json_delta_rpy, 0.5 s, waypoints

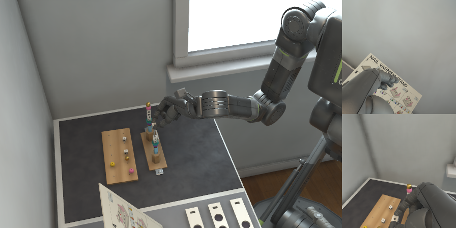R 384 -427 181, 60 -30 -74, -46 -89 0, 1, tips 15 36 124, 16 59 125, 7 44 66, -10 42 59, -22 41 54. L 510 106 387, -5 -98 -17, -100 5 1, 96, tips 15 12 123, 21 -106 124, 4 -106 125, -13 -107 122, -28 -104 102. Base. Camera 944 234 1088, -48 -51 -71, -73 69 0

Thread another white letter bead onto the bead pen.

{"right": {"position": {"x": -0.3, "y": 0.4, "z": -34.9}, "grip": 0.00, "thumb": {"thumb_x": 0.8, "thumb_y": 5.4, "thumb_z": -1.6}, "index": {"index_x": 0.7, "index_y": -5.0, "index_z": -1.1}, "middle": {"middle_x": -0.1, "middle_y": -0.1, "middle_z": 0.2}, "ring": {"ring_x": -0.2, "ring_y": 0.1, "ring_z": -0.3}, "little": {"little_x": 0.6, "little_y": 0.1, "little_z": 0.8}}, "left": {"position": {"x": -0.1, "y": 0.0, "z": 0.1}}, "base": {"forward": 0.0, "left": 0.2, "turn_left": 0.0}}
